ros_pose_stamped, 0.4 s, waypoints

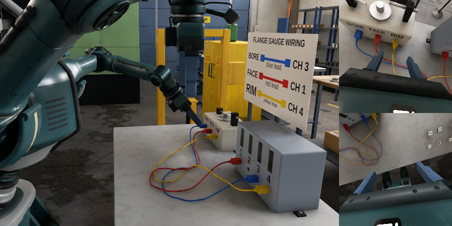R 405 -96 330, 0 0 -100, 0 -100 0, 110. L 502 372 118, 62 6 -78, 10 -99 1, 64. Base. Camera 323 -726 440, 7 96 -26, 100 -7 1
right_pose: {position: {x: 0.4055, y: -0.0956, z: 0.3303}, orientation: {x: -1.000, y: 0.001, z: 0.000, w: 0.000}}
right_gripper: {position: 0.1100}
left_pose: {position: {x: 0.5019, y: 0.3716, z: 0.1182}, orientation: {x: -0.942, y: -0.050, z: -0.331, w: 0.014}}
left_gripper: {position: 0.0644}
base: {forward: 0.0000, left: 0.0000, turn_left: 0.000}

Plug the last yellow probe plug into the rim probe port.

right_pose: {position: {x: 0.4057, y: -0.0957, z: 0.3302}, orientation: {x: -1.000, y: 0.001, z: 0.000, w: 0.000}}
left_pose: {position: {x: 0.4580, y: 0.3628, z: 0.1524}, orientation: {x: -0.943, y: -0.050, z: -0.328, w: 0.015}}
left_gripper: {position: 0.0698}
base: {forward: 0.0000, left: -0.0001, turn_left: 0.000}
